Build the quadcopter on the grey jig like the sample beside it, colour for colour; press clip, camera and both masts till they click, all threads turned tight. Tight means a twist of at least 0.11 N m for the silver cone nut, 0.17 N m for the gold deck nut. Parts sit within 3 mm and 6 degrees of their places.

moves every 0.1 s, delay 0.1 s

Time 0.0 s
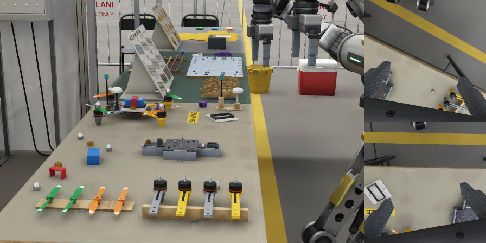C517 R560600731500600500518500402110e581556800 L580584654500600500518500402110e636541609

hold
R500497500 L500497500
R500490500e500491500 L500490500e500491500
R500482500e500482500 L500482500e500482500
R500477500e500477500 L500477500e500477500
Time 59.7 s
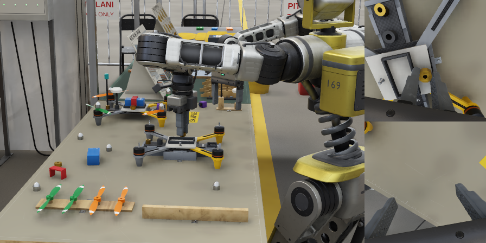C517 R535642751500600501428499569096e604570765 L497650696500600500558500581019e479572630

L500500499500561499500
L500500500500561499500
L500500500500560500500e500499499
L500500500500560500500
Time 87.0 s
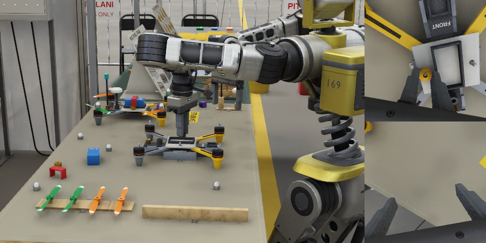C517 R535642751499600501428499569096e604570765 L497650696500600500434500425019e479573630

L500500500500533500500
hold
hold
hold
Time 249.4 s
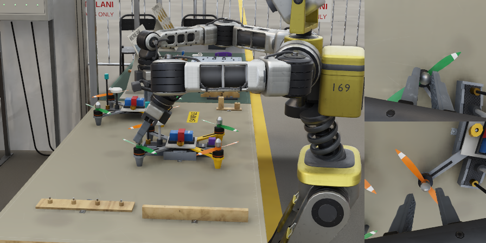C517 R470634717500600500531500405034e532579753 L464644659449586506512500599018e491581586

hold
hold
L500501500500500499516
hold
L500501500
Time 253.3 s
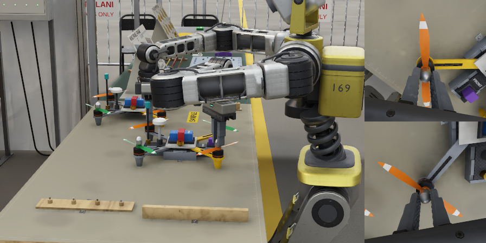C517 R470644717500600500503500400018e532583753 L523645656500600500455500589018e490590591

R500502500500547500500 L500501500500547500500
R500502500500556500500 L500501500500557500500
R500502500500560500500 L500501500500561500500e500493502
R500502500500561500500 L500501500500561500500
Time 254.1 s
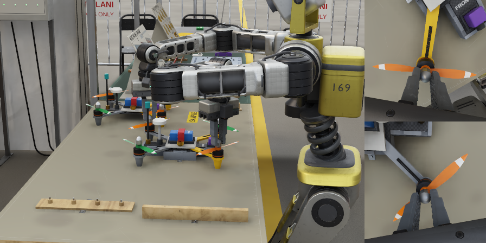C517 R470644717500600501400500492018e532583753 L523645656500600500587500549018e490586592

R499502500500561500500 L500501501500561500500
R499502500500561501500 L500501500500561500500e500494501
R500502500500561501500 L500501500500562500500
R500502500500562500500 L501501500500561500500
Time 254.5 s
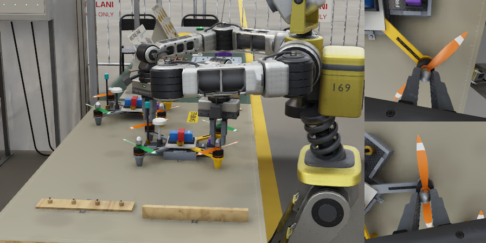C517 R470644717500600500439500579018e532582753 L523645656500600500588500453018e490584592

R499502500500562500500 L501502500500561500500
R499502500500561500500 L501502500500561500500
R499502500500561500500e499498500 L501502500499561500500
R499502500500561500500 L501502500499561500500
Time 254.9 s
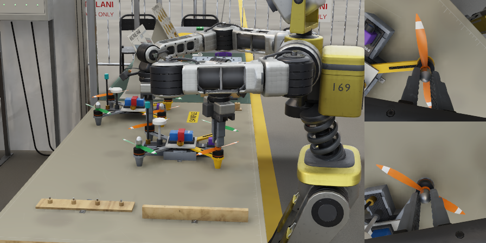C517 R470644717500600500524500597018e532582753 L523645656499600500518501402018e490582592

R499502500501561500500 L501502500500561499500
R499502500501561500500 L501502500500561499500
R500502501500561500500 L501502499499561500500
R500502501500561500500 L501502499499561500500
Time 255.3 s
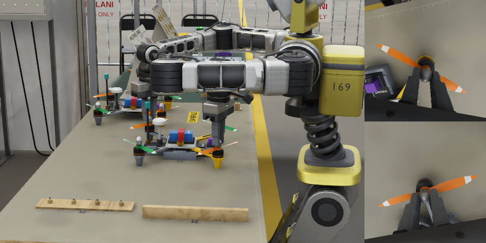C517 R470645717500600500586500552018e532581752 L523645656500600501443500418018e490582592

R500502501500562500500e499498500 L501502499499560500500e500495501
R500502501501560500500 L501502499499559500500
R500502501500553500500 L500502499499553500500
R500502501500542500500 L500502499499543500500
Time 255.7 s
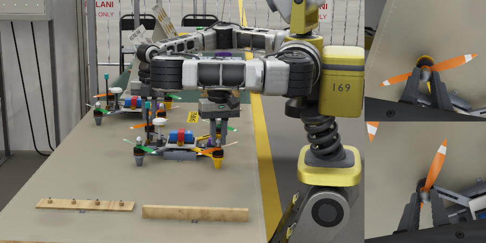C517 R470645717500600500594500466018e532581753 L523645656500600501400500491018e490580592

R500502501500525500500 L500502499499525500500
hold
L500502499500502500500
hold
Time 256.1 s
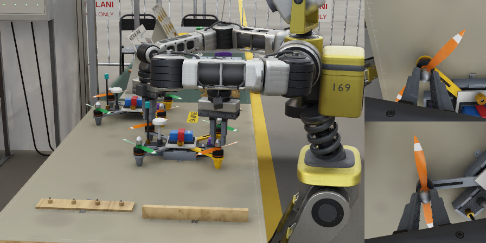C517 R470645717500600500574500432018e532581753 L523645656500600500405500532018e490579592

hold
R500500500 L500500500500500500500
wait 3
R500500500500500500511 L500500500500500500511
hold
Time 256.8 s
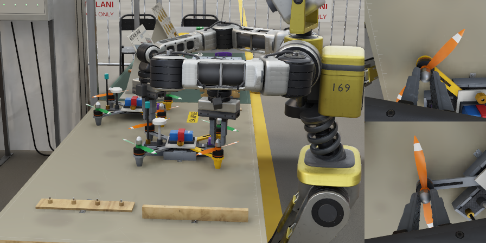C517 R470645717500600500574500432018e532581753 L523645656500600501406500533018e490579592

hold
hold
R500500500500499500500 L500500500500498500500
R500501500500484500500 L500501500499482500500
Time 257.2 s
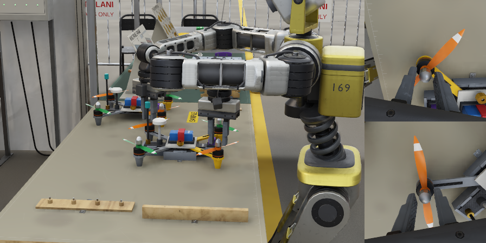C517 R470645717500600500574500433029e532581753 L523645656500600501405500533029e490579592

R500502500500464500500 L500502500499461500500
R500502501500449500500 L500501500500448500500
R500501501500442500500 L500500499500442500500
R500500500500440500500 L500500499500440500500
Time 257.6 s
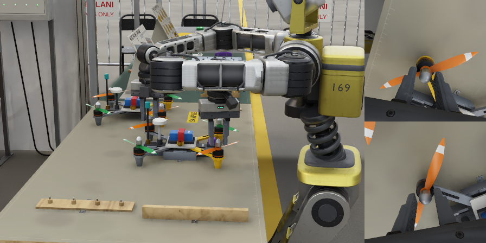C517 R470645717500600500600500494029e532582753 L523645656500600500407500464029e490581592

R500500500500440500500 L500500500500439500500e500500500
R500500500500439500500 L500500501500439500500
R500500500500439500500 L500500501500440500500
R500501499500439500500 L500500500500440500500
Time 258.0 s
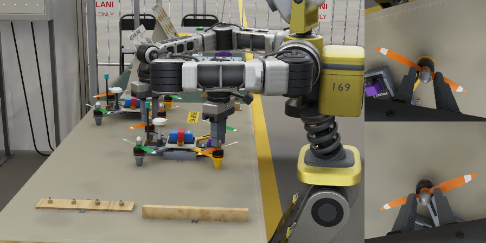C517 R470645717500600500568500574029e532582753 L523645656500600500469500405029e490582593

R500500499500440500500 L500500499500439500500
R500500500500440500500 L500501499500439500500
R500500500500439500500 L500500500500440500500
R500500500500439500500 L500500501500440500500
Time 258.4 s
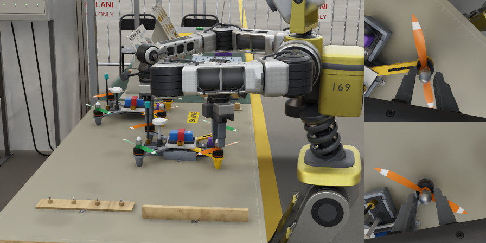C517 R470645717500600500485500599029e532583753 L523645656500600500555500416029e490584592

R500500500500439500500 L500500500500439500500e500502499
R500500501500440500500e500497501 L500500500500439500500
R500500501500440500500 L500500500500439500500
R500500500500439500500 L500500500500439500500
